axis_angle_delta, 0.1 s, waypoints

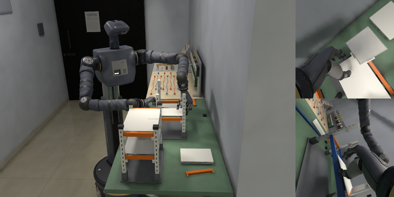R 490 91 178, 22 70 -68, -56 66 50, 39, tips 15 20 124, 24 74 125, 7 74 125, -10 40 66, -21 39 60. L 606 218 178, -24 -41 -88, -51 -72 47, 40, tips 15 -19 125, 23 -74 125, 7 -74 126, -10 -40 66, -22 -39 60. Base. Camera 1934 -786 903, -81 46 -36, 50 86 -4

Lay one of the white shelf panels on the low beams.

right position: -0.2 -0.3 -0.3; rotation: 0.66 -0.55 0.52 0.3; gripper: 3.9; thumb: -0.5 0.1 0.0; little: 0.0 0.0 0.0
left position: 0.2 0.2 -0.3; rotation: -0.82 -0.26 0.51 0.3; gripper: 3.6; thumb: 0.0 0.0 -0.1; index: -0.1 0.4 0.0; middle: -0.1 0.5 -0.2; ring: 0.0 0.0 0.0; little: 0.0 0.0 0.0
base: 0.0 0.0 0.0
